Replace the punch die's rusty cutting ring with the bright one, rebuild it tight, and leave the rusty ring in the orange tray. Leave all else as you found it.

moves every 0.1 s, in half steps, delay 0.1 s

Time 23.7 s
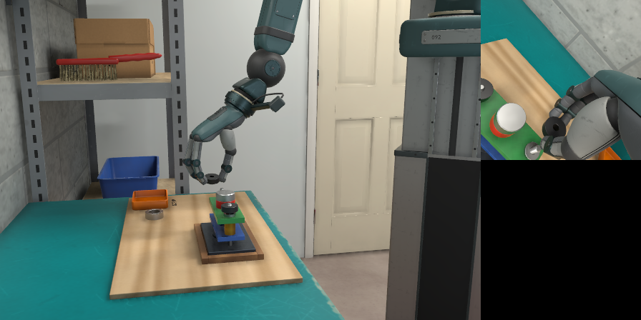C512 R482555473498600499405498470023t516527624i524565625m507565625e541422496

R424532464
R447558475
R470582485
R487590493
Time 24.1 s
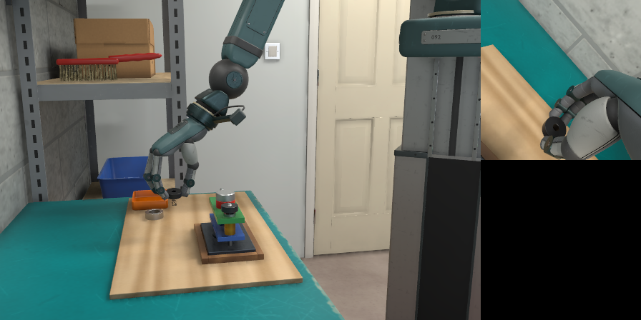C512 R466563466499600500405499469023t516527624i524565625m507565625e537436493

R497584500
R501560501
R501534501
R503514500
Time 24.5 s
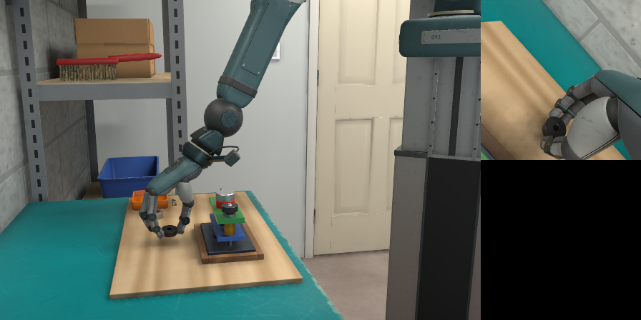C512 R464580465499600499405499469023t516527624i524565625m507565625e536453493

hold
R500500500
hold
Rt500509498i500495499m499496499
Rt500503500i500498500m500498500
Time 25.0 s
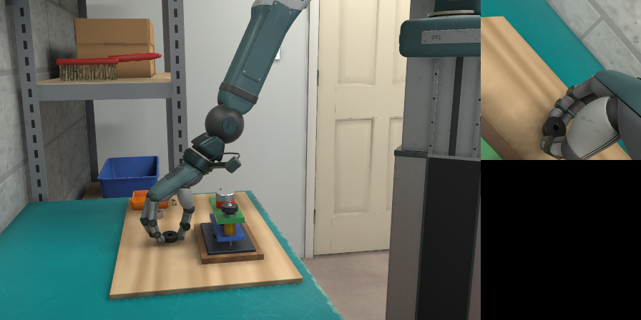C512 R464582465498600499405498469023t516527624i524565625m507565625e536455493

Rt500499500i500501500m500501500
Rt500497500i499503500m501503500
Rt500495500i500505500m500505500
Rt500493500i500508500m500508500
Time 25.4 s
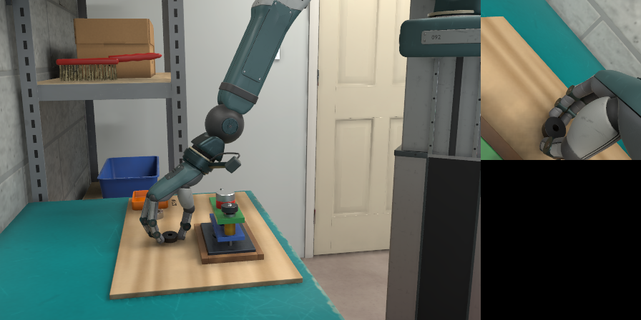C512 R464582465498600499405498469028t515524624i524567625m507567625e536455493

Rt500496500
Rt500498500
Rm500501500
hold
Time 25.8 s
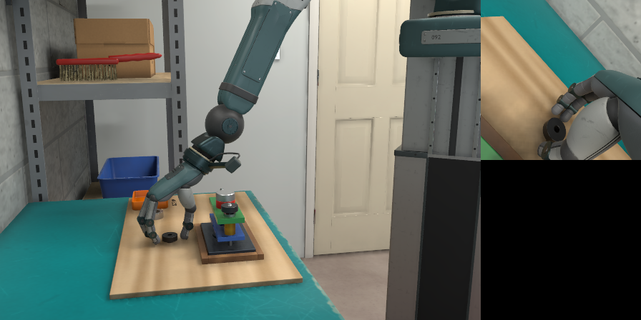C512 R464582465498600499405498469040t515520624i524574625m507575625e536455493

R500496500
R500472500
R500444500
R504416498500500500500
R510396495497502500500
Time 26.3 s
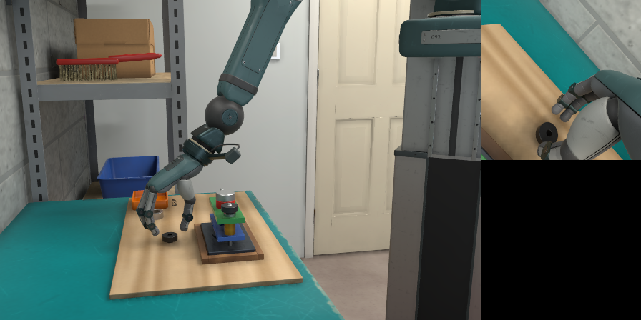C512 R464573465498600499405498469040t515519624i524574625m507575625e536444493

R527406489489510500500
R548430482480518501500
R568462471470526499500
R584488463462530500500
